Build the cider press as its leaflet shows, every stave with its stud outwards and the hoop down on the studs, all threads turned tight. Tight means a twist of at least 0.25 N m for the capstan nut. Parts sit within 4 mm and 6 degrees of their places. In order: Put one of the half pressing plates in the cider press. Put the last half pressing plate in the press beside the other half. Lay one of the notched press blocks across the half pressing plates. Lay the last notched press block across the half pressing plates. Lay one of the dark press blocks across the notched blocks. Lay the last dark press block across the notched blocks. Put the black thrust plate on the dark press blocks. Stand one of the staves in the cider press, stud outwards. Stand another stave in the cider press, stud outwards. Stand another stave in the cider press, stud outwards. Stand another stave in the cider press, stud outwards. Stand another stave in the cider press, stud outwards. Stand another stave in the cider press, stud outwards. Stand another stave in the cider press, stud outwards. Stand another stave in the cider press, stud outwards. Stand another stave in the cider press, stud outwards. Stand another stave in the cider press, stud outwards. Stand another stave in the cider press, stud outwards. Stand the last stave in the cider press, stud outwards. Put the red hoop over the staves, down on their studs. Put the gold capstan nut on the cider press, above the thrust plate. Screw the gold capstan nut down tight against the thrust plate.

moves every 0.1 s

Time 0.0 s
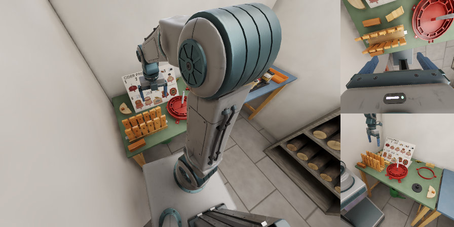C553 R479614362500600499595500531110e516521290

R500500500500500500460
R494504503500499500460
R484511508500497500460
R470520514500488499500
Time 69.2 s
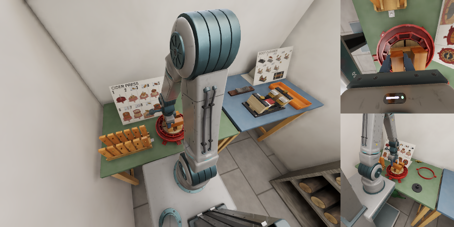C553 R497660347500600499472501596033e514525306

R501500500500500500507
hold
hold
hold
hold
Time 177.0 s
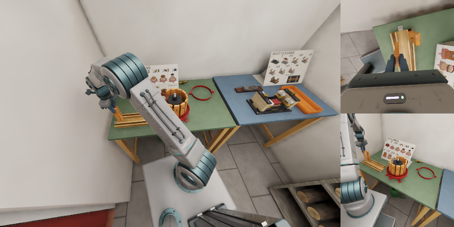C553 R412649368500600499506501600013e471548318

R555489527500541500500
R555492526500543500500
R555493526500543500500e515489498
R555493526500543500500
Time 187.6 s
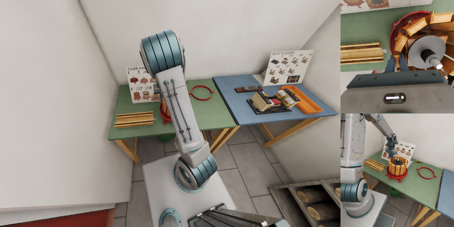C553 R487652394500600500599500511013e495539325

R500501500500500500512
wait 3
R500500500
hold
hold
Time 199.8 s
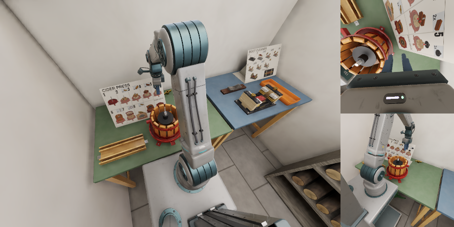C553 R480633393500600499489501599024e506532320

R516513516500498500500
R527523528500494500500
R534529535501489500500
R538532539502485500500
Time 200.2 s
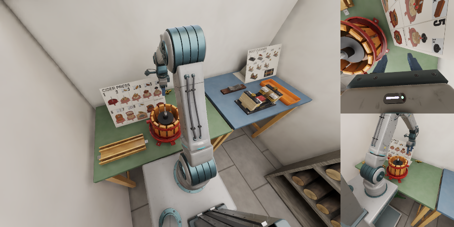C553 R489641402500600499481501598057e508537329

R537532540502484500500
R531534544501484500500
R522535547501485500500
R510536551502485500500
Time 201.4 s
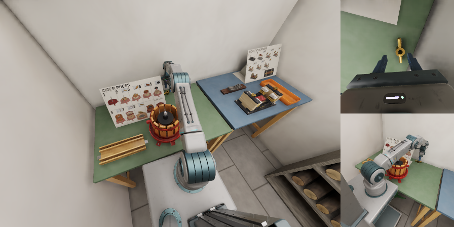C553 R495681453497600502439497579057e511595369

hold
hold
hold
R499507501
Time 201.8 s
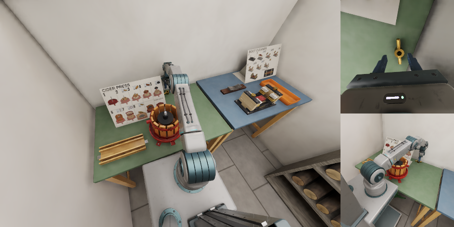C553 R495682454497600503439496579057e511596370

R498515502
R498520502
R499517501
R500515500
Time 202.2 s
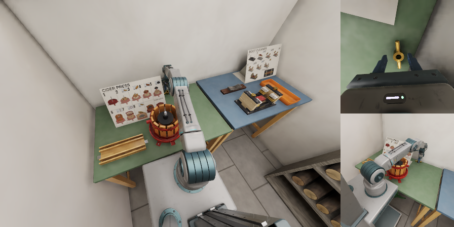C553 R494688454497600502439496579057e511602370

R501513500
R501511500
R500507500
hold
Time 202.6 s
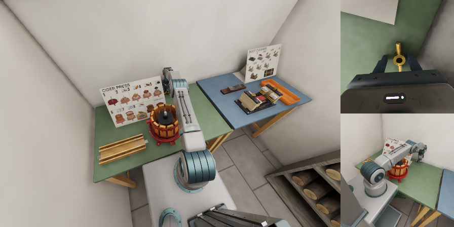C553 R495693454497600503439496579057e511605371

hold
R500500500500500500460
R501500500500500500460
R501500500500500500460
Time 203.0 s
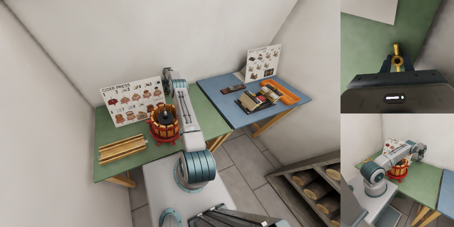C553 R494693454497600503439496579032e511605371

R501501500500500500490
R500501500500500500490
R500501500500500500490
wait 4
R501488498
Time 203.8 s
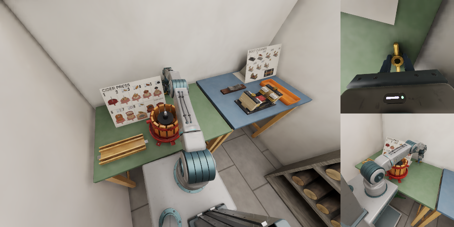C553 R494693454497600502439496579032e511605371

R502475495
R506460484
R509455469e505428481
R513454458
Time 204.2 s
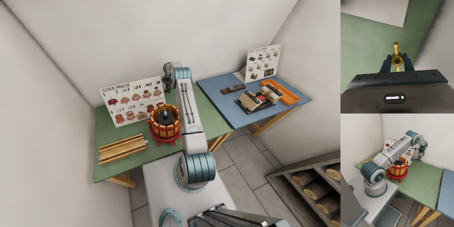C553 R497678446497600503439496579032e512585367

R514457451
R515461448
R514461447
R512462446498499499500
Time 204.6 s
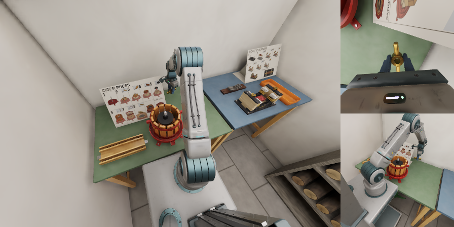C553 R502664427497600503439496579032e516557352

R509463445
R504465444498499499500
R501465443498498499500
R496467442
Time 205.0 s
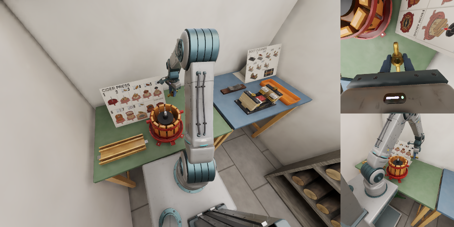C553 R504650405499600502437498578032e519539334

R493468442
R488470441499499500500
R485472441498498500500
R483474441498498499500
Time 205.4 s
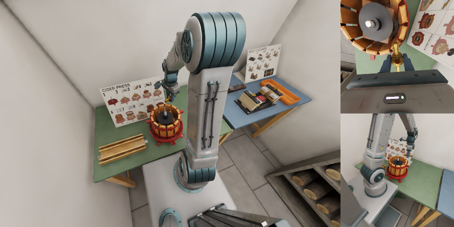C553 R500638381499600501436499577032e519527312

R483475443
R483483447499499500500
R485493455
R490505471
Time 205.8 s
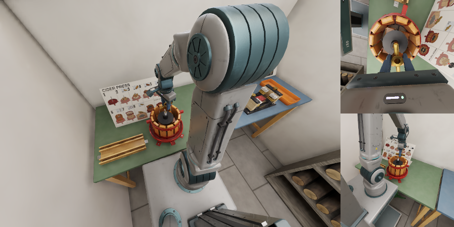C553 R493631358500600500435500576032e520522292

R494512485
R498511495
hold
hold
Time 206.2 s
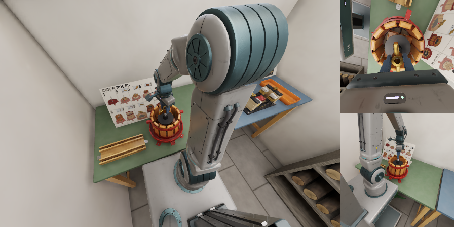C553 R493635355500600499435501576032e519521292

hold
R499505501500499499500
R498511500
R499514500
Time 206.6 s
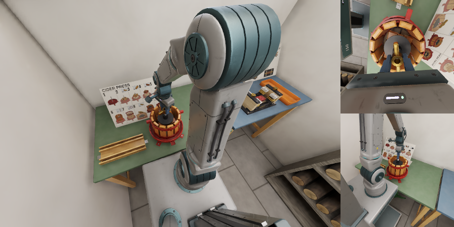C553 R492638356501600499434501575032e519522294

R500511500
R500507500
hold
R499501500
hold
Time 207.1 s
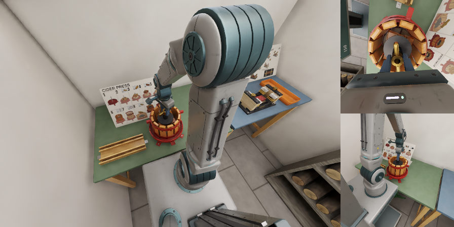C553 R492640356501600499434501575032e518522296

R499501500500503500500
R499501500500521500500
R499501500500540500500
R499501500500551500500
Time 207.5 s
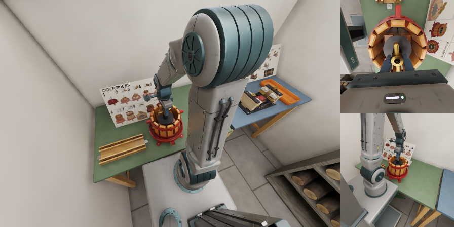C553 R492640356501600499465501594032e518522296

R499501500500553500500
R499501500500554500500
R499501499500554500500
R499501499500554501500
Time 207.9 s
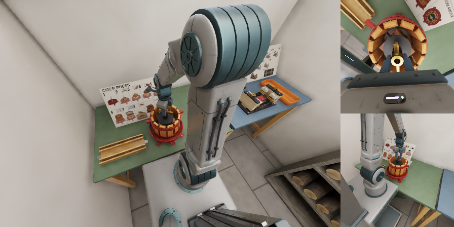C553 R492640356500600499538501592032e517522296

R499502499500550501540
R499502499500533501540
R499502499500514500540
R500500500500503500534
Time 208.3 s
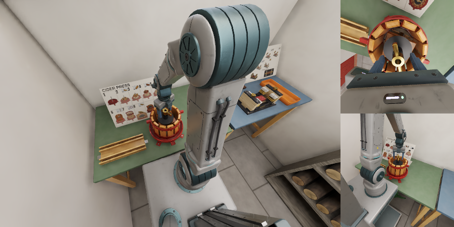C553 R492641356500600499571501571086e517522296

hold
hold
R500500501500499500500
R502500509500496500500
R503500517500492500500
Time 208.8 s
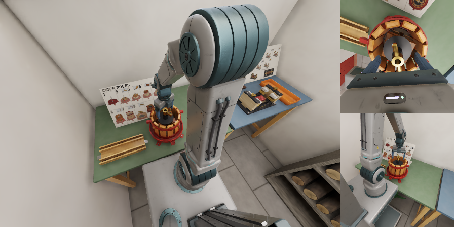C553 R492641357500600499569501572095e517523297

R498501524500490500500
R493501527500489500500
R497500533500490500500
R507500537500490500500
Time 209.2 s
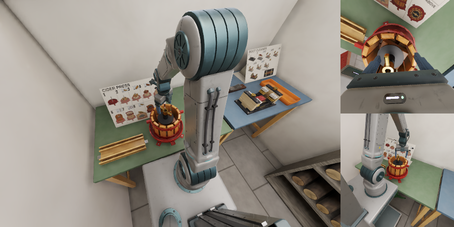C553 R491641366500600499559501581095e515525306

R521500531500490500500
R531500520501490500500
R535500501501490500500
R531501484501490500500
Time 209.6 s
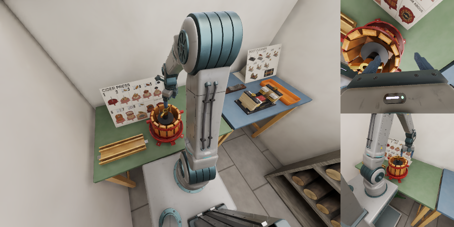C553 R501641376499600499546501589096e518526310

R518501471500490499500
R503500464500490499500
R484500465500490500500
R470500471500489500500
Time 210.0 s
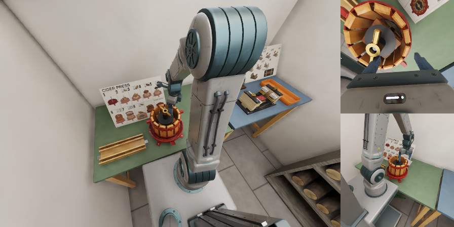C553 R505641365500600499535501594095e520523300

R459500487499489500500
R456501503499490500500
R462501522500491500500
R473500533500490500500
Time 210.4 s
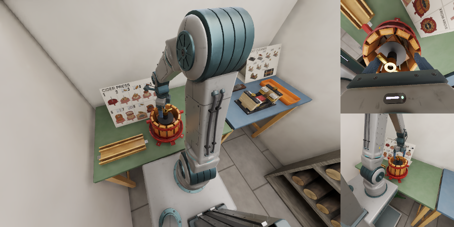C553 R488642363500600499519501598096e516524304

R492500539500490500500
R508500538500490500500
R524500527500490500500
R532500513500490500500
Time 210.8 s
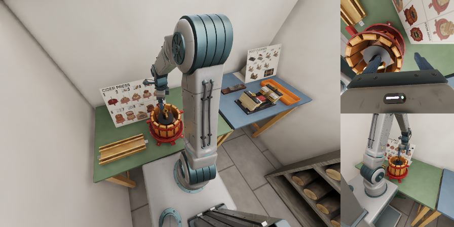C553 R489642377501600499504501600096e515528314

R534500494501490500500
R528500479501490500500
R514501466500490500500
R498501460500490500500
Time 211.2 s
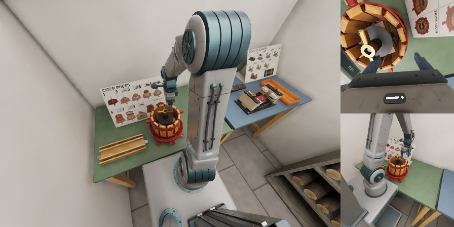C553 R499642371500600500491501600095e519525307

R480501463500490500500
R466500472500490500500
R458500490499490500500
R457500506499490500500
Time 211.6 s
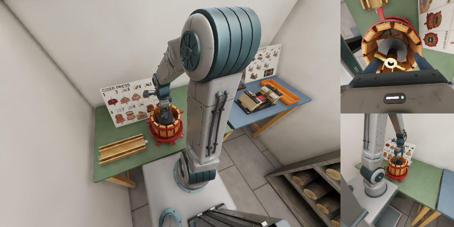C553 R490642360500600500478500598095e517524302

R465500523500490500500
R477500533500490500500
R496501537500490500500
R513501534500490500500
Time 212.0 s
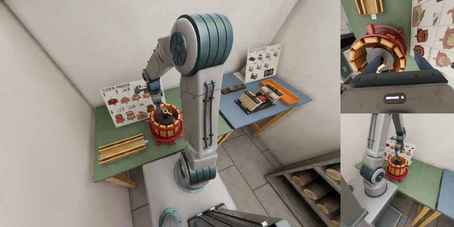C553 R479642371501600499462501593096e514528313

R527500522500490500500
R534500507500490500500
R533500487500490500500
R526500472501490500500
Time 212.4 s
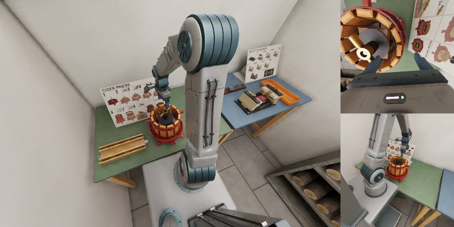C553 R490642375501600499450501586095e518528313

R511500462501490500500
R495500458500490500500
R477501464499490500500
R464501474499490499500
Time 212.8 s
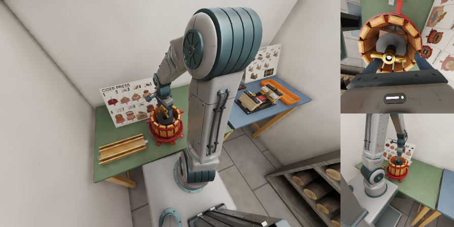C553 R491642361500600500439500580095e519524302

R458501491499490499500
R459500508499490500500
R469500524500490501500
R483500533500490500500
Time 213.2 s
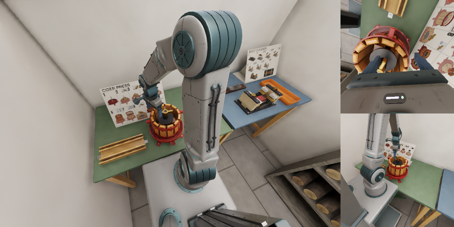C553 R474643361501600500427501569096e514526308

R502500535500490500500
R518500530500490500500
R531500516501490501500
R536501500501490500500
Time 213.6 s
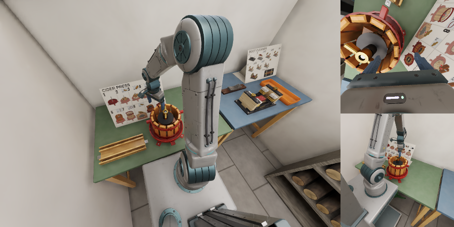C553 R479643372501600499418501558095e516528315

R533501481500490500500
R525500467500490500500
R509500459500490500500
R493500457500490500500
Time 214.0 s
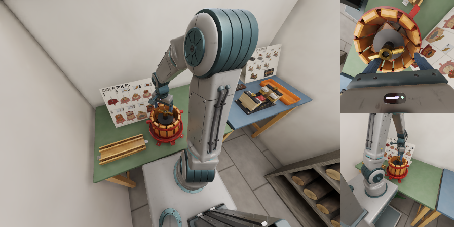C553 R489643361500600501411500546095e520524304

R482501465499490499500
R483500478500491499500
R506500498500494500500
R528500513
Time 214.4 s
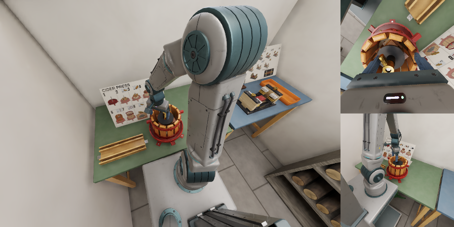C553 R485643352501600501406501534095e519523299

R528500514
R513500507
hold
hold
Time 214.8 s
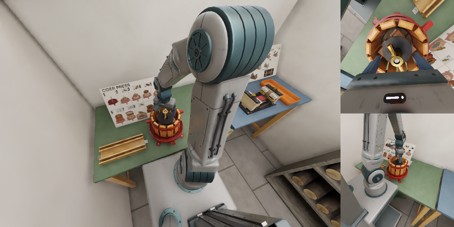C553 R492643356501600500406500534095e521523299

R501500501500504500460
R501500501500507500500
R500500500500506500460
R500500500500502500460
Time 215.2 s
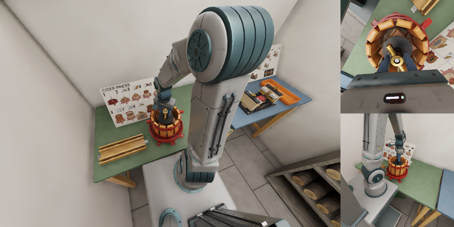C553 R492643356501600500408501540041e521523299

R500500500500500500460
hold
R500500501500509500500
R500500501500526500500
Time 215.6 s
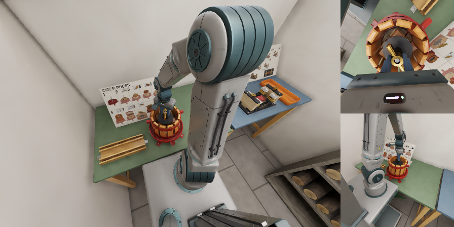C553 R492643356501600500409501541029e520523299

R500500501500539500500
R500500500500544500500
R500500500500544500500
R500500500500544501500
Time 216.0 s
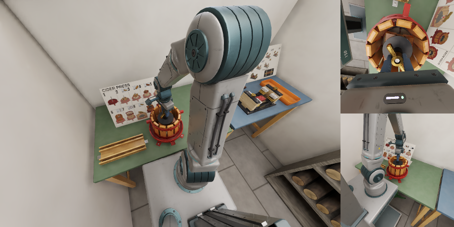C553 R492643356501600500448501586029e520523299

R500500500500539501500
R500500500500530501500
R500500500500523501500
R500500500500521501500
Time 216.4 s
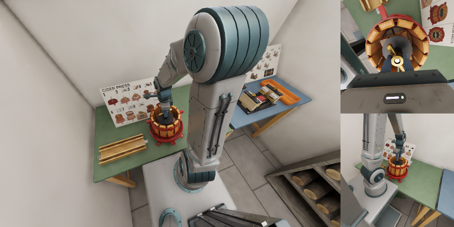C553 R492643356501600499488501599029e519523299

R500500500500517501500
hold
hold
hold
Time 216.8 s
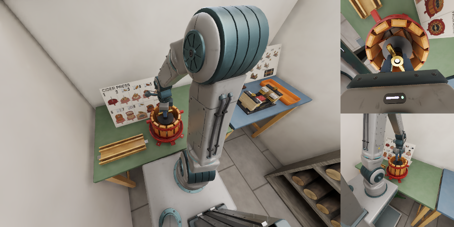C553 R492643356501600499505501600029e519523299

R500500500500501500522
hold
hold
hold
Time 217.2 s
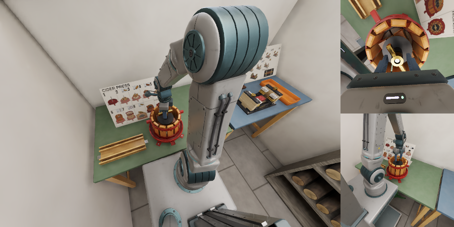C553 R492643356501600499506501600051e519523299

R500493500
R500482500
R502473501
R507471503
